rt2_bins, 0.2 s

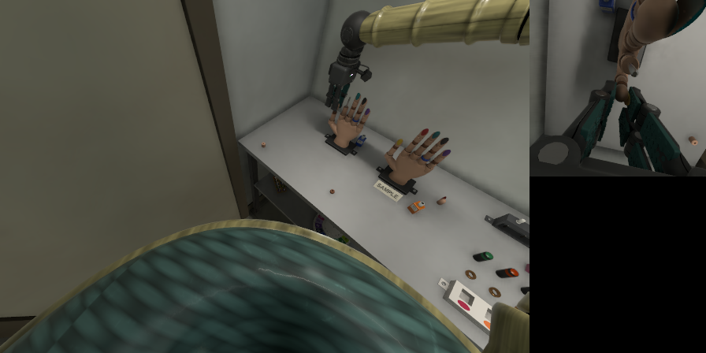R 810 49 921, 3 -2 -100, -90 44 -3, 16. Camera 115 29 1366, 51 23 -83, 41 -91 0

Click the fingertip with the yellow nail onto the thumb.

0 127 128 125 128 128 128 255
